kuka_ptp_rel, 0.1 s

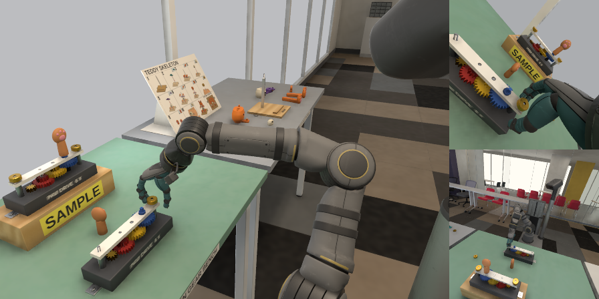R joints 104 44 115 108 -51 58 20, 457 -92 91, 0 0 -100, 100 -1 0, 46, tips 13 11 105, 20 68 105, 6 71 105. Torso joints 315. Base. Camera 39 429 548, 37 -82 -44, -91 -41 0

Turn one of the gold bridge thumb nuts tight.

PTP_REL {A1 0.30, A2 0.13, A3 0.28, A4 0.11, A5 0.02, A6 0.14, A7 -0.07}
GRIP(42.6)
